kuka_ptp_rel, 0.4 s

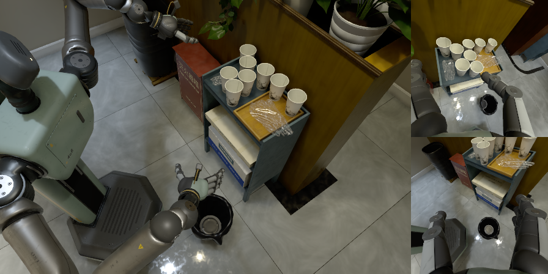R joints 76 40 -59 98 -67 22 156, 554 -10 999, -1 81 -59, 100 -4 -7, 126, tips 0 -75 145, 23 74 147, 0 74 147, -23 74 147. L joints 71 119 -35 140 -63 -3 -117, 431 488 1136, 82 18 -55, 36 -90 25, 94, tips 0 12 144, 23 -100 131, 0 -100 131, -23 -100 131. Torso joints 627. Camera 665 -398 1859, -12 52 -85, 98 20 -1

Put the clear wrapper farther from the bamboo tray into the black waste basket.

L: PTP_REL {A1 -2.17, A2 -0.71, A3 -7.02, A4 -1.33, A5 1.52, A6 -7.66, A7 12.43}
L: GRIP(94.4)
